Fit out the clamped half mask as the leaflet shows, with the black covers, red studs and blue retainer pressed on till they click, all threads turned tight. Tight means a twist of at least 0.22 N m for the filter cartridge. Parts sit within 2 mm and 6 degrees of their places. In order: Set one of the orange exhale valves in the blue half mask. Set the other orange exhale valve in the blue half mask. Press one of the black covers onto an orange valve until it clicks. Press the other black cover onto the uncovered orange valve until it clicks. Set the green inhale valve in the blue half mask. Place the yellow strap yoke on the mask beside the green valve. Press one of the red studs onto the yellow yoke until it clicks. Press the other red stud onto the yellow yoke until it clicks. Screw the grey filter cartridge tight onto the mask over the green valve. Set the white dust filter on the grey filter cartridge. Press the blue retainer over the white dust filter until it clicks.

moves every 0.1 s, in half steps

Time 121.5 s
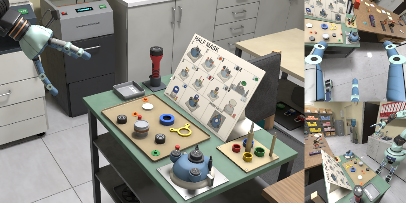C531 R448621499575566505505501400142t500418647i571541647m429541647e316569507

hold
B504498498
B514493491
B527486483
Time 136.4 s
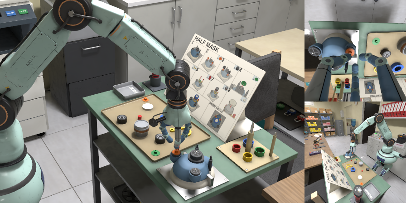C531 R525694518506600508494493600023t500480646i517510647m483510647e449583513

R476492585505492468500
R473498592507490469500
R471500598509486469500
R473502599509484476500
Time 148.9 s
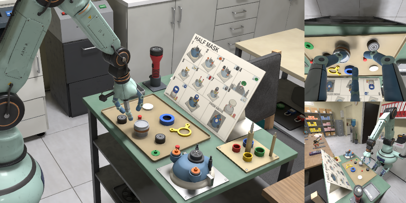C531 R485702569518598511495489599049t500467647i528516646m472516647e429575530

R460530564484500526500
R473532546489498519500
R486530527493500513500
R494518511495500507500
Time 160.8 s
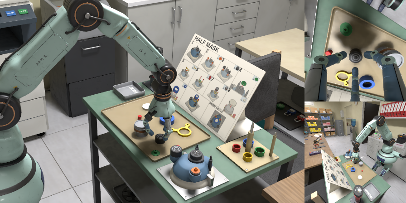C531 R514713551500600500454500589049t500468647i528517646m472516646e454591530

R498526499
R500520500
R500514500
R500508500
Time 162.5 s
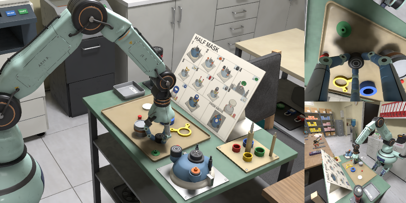C531 R514717552500600500454500589032t500478645i522513646m479512646e456594531

Rt500528484
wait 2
R500484500503502499500
R501466498503502497500
R501452492505504485500
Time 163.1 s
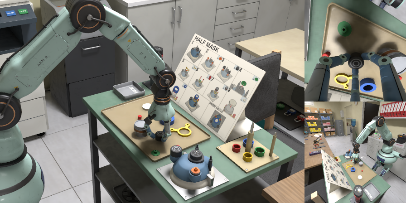C531 R514715552501600501455500589032t500478645i522513646m479512646e454591530

R503446486509506474500
R505442474511508470500
R512444462511508468500
R520450445510512467500
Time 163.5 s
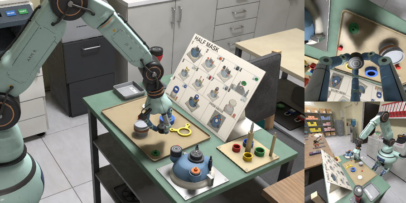C531 R516702546523597508460502592032t500478645i522513646m479512646e443580524

R524452432508516471500
R531458420506518479500
R536466411502518488500
R541472404499520496500
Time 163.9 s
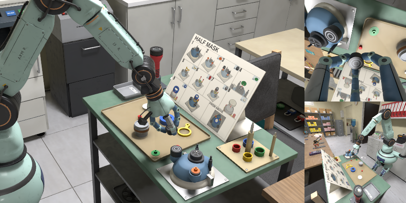C531 R523693530540591509472503596032t500478645i522513646m479512646e437575517

R539480402498522499500
R539488402497520509500
R540492406497518520500
R540498412497518527500
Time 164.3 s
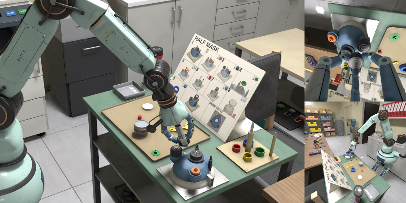C531 R532689509534594502486503599032t500478645i522513646m479512646e442577511

R537504422497514531500
R533508431500510536500i464480474m536480473
R527512442501508534500
R520518456501506528500
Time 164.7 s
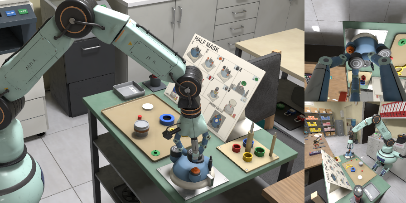C531 R538691493510600500494501600032t500478645i522513646m479512646e456588504

R513520469501504522500
R507514486500502511500
hold
hold
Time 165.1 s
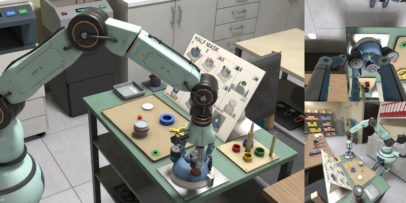C531 R540694489500600500496500600032t500478645i522513646m479512646e462595502

hold
R501508503
R501516503501500498500
R502518501
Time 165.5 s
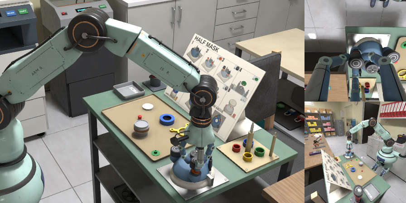C531 R540695489500600500496500600032t500478645i522513646m479512646e463595502

R500516500
R500516500
R500516500
R500514500
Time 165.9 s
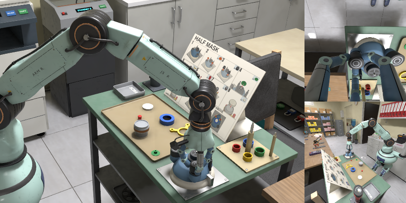C531 R540699489501600501496499600032t500478645i522513646m479512646e464596501

R499512502
R499508502
R500506500
hold
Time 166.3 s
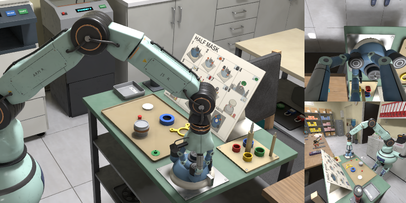C531 R540701489501600501496499600032t500478645i522513646m479512646e464597501

hold
R500500500
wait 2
R500504500t500527485i463481474m537481473
R500510500
R500514500
R500518500
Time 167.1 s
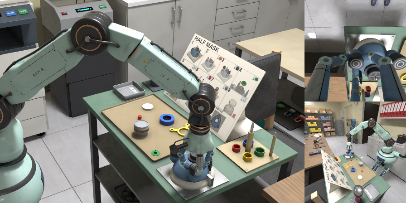C531 R540701489501600501496499600031t500478645i521514645m480513645e464597501

R500522500
R500526500t500528484i465479475m535479474
R500526500
hold
hold
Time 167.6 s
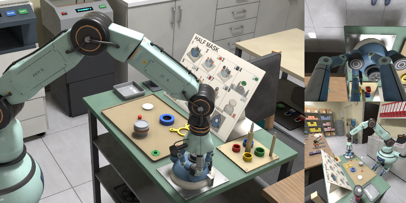C531 R540702489501600501496499600031t500478645i522513645m479512645e465597501

R499506502501500503500
R499490502
R500490500
hold
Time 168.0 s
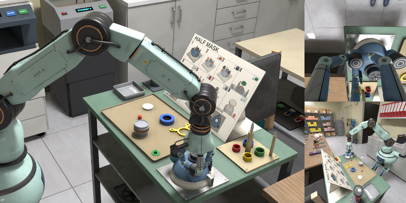C531 R540701489500600501496499600031t500478645i522513645m479512645e464597501

hold
Rt500515493i480488490m520489490
Rt500500499i499500500m501500500
Rt500498500i502501500m498501500
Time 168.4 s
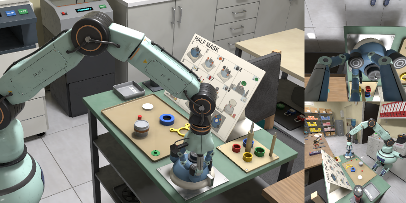C531 R540701489500600501496499600035t500476646i523514646m478513646e464597501

Rt500497500i503502500m497502500
Rt500494500i504503499m495503499
Rt500493501i505503500m495503500
Ri503501500
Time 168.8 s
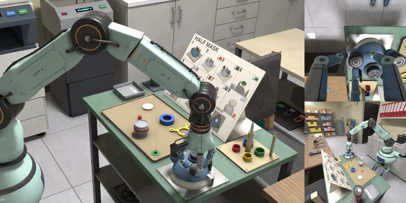C531 R540700489500600501496499600047t500469646i528517646m473516646e464597501

hold
R499500502
R499500504
hold
hold
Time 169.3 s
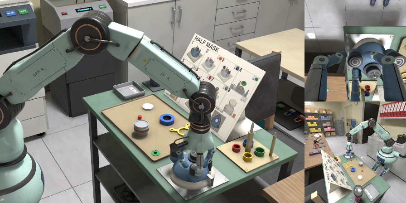C531 R540700490500600501496499600049t500468647i528516646m472516646e464597502

hold
R502486501
R499470502t500506500i496498500m504497500
R494458506499500491500t500512500i491495500m509494500
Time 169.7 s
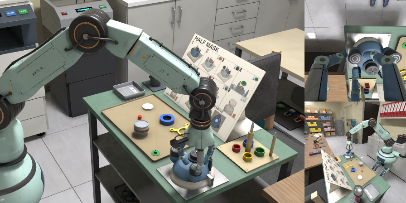C531 R540696490501600501496499600044t500471647i526515646m474515646e463595502

R490454511498500482500t500511500i491495500m510494500
R480460525499500474500t500505500i492495500m504498500
R471470539499500468500t500502500i497498500m504498500
R464480549499500466500i499500500m501500500
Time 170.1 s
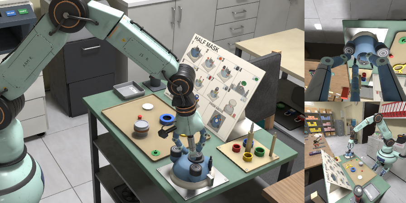C531 R535688497522598500496501600026t500480647i518510646m481511646e451583506

R457486555501500467500t500505498i497498498m506497498
R449494567504500472500t500501500i499499500m502499500
R443502575506500479500t500502499i497498499m503498499
R443514582508500490500t500505499i494497498m506497498
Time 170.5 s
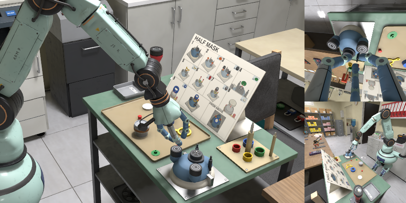C531 R525688511541591502496499600020t500482646i516509645m485509646e435574511

R444524580508498501500t500499501i500500501m499500501
R449536577507498511500t500497501
R454542570503498520500i503502502m496502502
R465548557500498530500
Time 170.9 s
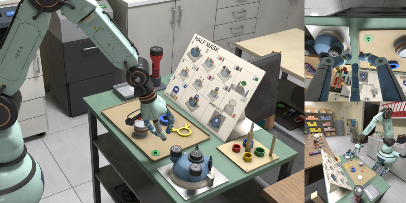C531 R515694526534594506496495600022t500481647i516509646m484509647e433573516

R476550542497500533500
R486550527496500535500
R489548517494500534500
R496544511494500528500
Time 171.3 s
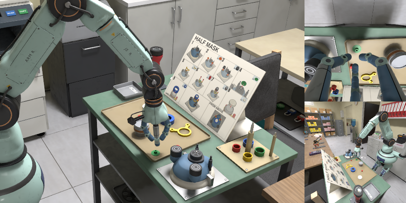C531 R510706533507600501497499600023t500480646i517510647m483510647e445581520

R500536506495500520500
R499520502498498512500
hold
hold
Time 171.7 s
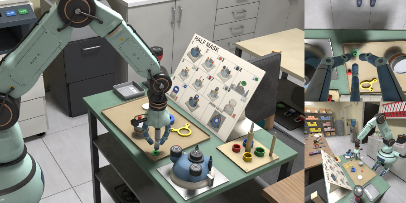C531 R509710533500600500496500600023t500480646i517510647m483510647e450585522

hold
R501514498
R499528497
R498530499
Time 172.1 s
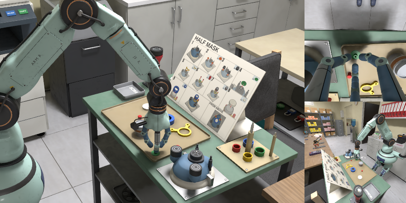C531 R509713533500600500496500600023t500480646i517510647m483510647e452587522

R500526500
R500522500
R500514500
R500508500
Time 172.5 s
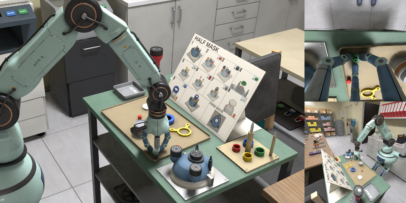C531 R509718533500600500496500600023t500480646i517510647m483510647e454589522

hold
R500500500
Rt500505500i496498500m505497500
hold
Rt500505500i496497500m505497500
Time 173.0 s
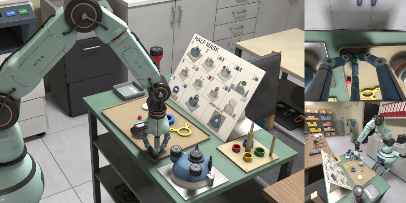C531 R509718533500600500496500600018t500484647i515509647m485508647e454589522

Rt500505500i499500500m501499499
Rt500505500i500500499m501500499
Rt500502498i495497497m506497497
Rt500502498i494496497m507496497
